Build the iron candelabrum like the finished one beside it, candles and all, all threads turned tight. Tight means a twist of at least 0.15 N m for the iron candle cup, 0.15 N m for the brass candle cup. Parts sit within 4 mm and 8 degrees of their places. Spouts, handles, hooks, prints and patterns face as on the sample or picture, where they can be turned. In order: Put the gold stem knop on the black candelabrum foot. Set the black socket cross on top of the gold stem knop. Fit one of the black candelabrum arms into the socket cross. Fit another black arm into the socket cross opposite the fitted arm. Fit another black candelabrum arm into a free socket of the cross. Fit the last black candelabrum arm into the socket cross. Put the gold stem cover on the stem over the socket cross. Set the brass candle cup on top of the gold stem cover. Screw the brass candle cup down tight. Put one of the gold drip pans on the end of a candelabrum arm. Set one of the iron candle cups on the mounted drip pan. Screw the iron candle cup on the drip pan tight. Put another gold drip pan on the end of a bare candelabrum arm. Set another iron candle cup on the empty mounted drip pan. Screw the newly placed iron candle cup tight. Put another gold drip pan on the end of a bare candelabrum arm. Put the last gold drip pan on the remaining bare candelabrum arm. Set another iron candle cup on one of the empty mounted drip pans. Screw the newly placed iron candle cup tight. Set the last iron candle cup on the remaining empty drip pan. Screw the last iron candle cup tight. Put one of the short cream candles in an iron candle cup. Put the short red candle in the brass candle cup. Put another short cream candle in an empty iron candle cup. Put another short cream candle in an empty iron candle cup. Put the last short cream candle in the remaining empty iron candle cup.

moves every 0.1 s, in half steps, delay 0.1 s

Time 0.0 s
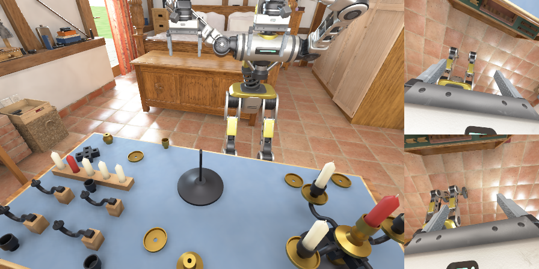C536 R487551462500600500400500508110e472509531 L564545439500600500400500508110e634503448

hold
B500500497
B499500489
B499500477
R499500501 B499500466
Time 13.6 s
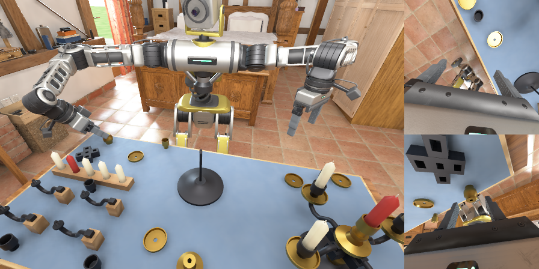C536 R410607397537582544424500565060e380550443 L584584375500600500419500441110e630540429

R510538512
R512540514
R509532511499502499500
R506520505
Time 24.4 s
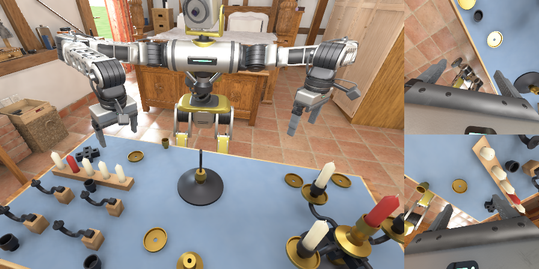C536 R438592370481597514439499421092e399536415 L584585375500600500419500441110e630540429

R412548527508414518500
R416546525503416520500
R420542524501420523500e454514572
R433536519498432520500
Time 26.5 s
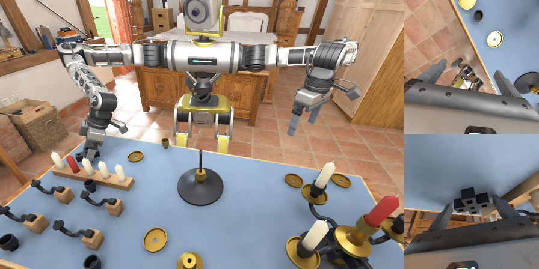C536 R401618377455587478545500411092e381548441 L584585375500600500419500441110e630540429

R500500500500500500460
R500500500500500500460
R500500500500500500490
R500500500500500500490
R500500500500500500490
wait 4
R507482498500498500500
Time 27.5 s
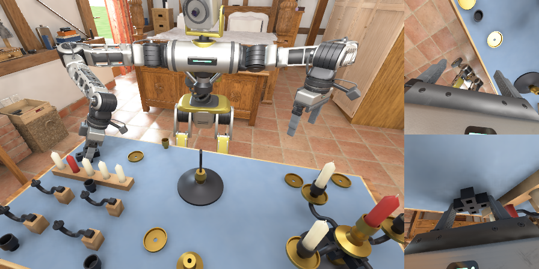C536 R401618377455587478545500411072e381548441 L584585375500600500419500441110e630540429

R518464495500494500500
R546454486499488501500
R573452478499482501500e517474458
R588452473500478500500e525468447
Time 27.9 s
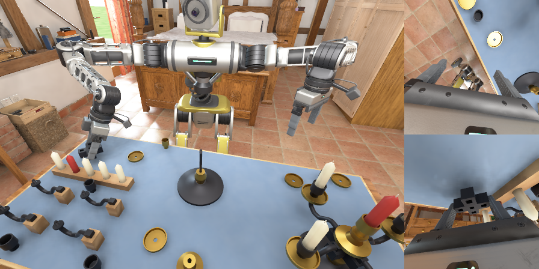C536 R409611375457586475551500414072e382546439 L584584375500600500419500441110e630540429

R593456472500474500500e532470442
R595460472500474500500e536474441
R595460472500474500500e542474441
R595460472500476500500e546472442
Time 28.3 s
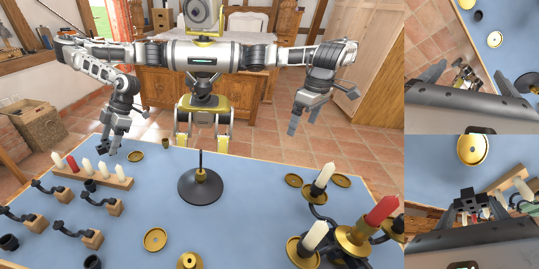C536 R430601369462587467566500425072e389540427 L584584375500600500419500441110e630540429

R595460472499476499500e551472446
R597460473499474499500
R597460473500474500500
R595458472500476500500
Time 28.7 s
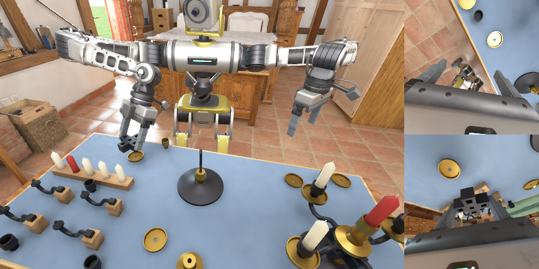C536 R451593364470587460580500440072e400534414 L584585375500600500419500441110e630540429

R595460472499476499500
R597460473497474500500
R597460473499474501500e567476467
R597460473500474500500e567476473
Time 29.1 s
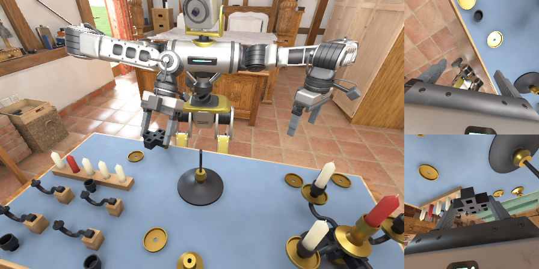C536 R473584358478586455590500456072e415530405 L584584375500600500419500441110e630540429

R593460475500476500500e566482477
R581464478499478499500e557486483
R569470482499482499500e548490487
R546480489499488499500e532494492
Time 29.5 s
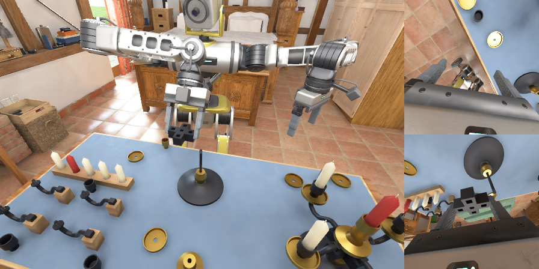C536 R491577354485587452596500471072e430525400 L584585375500600500419500441110e630540429

R525488494500494500500e520496497
R511492497e510498498
Re500498500
hold
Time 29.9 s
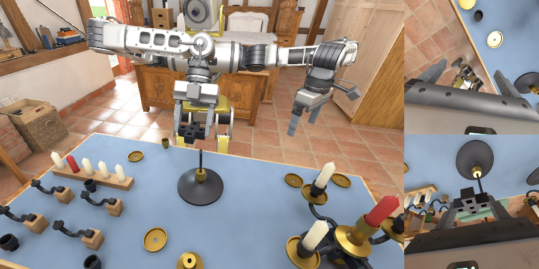C536 R498574352488587452597500477072e435525399 L584585375500600500419500441110e630540429

hold
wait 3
R507502490
R514506480499498501500
R522510474
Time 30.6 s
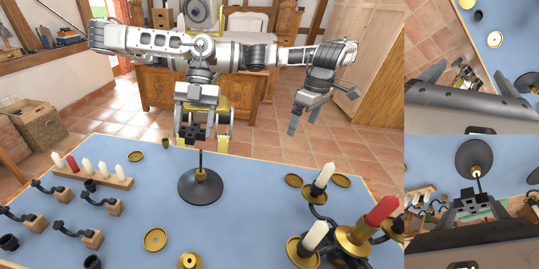C536 R499575350488587451597500477072e436525399 L584585375500600500419500441110e630540429

R523508472499500499500
R518504478
R510504487
R504506496
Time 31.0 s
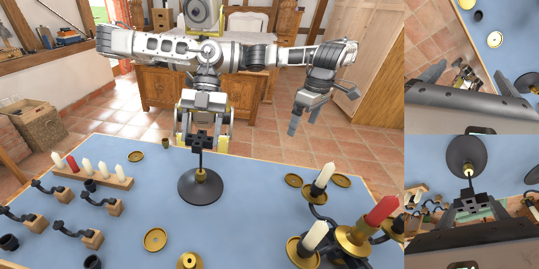C536 R503577345489586451597500477072e441527397 L584585375500600500419500441110e630540429

R501510499
R500512500
R500512500
R499510501
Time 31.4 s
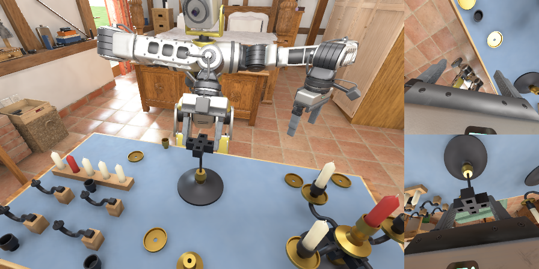C536 R503580345489586451597500477072e442529396 L584585375500600500419500441110e630540429

R500508503
hold
hold
hold
